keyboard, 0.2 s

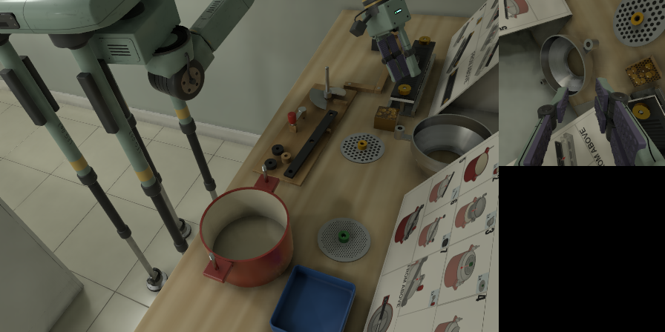R 259 538 763, 32 82 -47, -38 57 73, 35. Base. Camera 728, -11 71 69, 99 16 0

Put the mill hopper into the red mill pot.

> d10 f14 s13 i5 e1 j6
